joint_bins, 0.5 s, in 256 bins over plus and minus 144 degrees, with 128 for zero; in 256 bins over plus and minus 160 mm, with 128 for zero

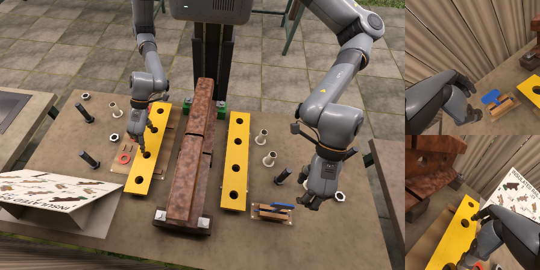R joints -14 18 -26 115 -13 -62 38, 468 -201 82, 4 -1 -100, 99 -12 4, 66, tips 17 -10 123, 29 101 125, 6 44 75, -13 41 67. L joints 27 65 -37 100 45 -55 39, 636 341 216, 0 0 -100, -100 0 0, 38, tips 17 -19 124, 26 -74 125, 6 -74 124, -13 -40 67. Torso joints 770. Base. Camera 840 87 795, -51 -8 -86, -15 99 0

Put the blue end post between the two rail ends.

128 128 128 128 128 128 128 174 128 128 128 128 128 128 128 128 128 128 128 128 132 122 125 120 126 129 126 102 128 128 128 128 128 128 128 128 128 128 128 128 128 128 128 128
